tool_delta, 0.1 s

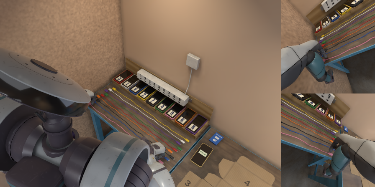R 59 1145 597, -5 99 -9, 81 9 58, 34, tips 23 20 142, 23 95 142, 8 55 93. L -350 1143 973, -9 99 -4, -54 -9 -84, 35, tips 23 -19 142, 23 -96 142, 8 -54 93. Base. Camera 1177, -1 72 69, 100 1 0

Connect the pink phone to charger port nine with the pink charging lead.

R493504500493502501490t502508491i502492493m501500500 L489493502507503499490t501492491i502509493m500500501 B500500500
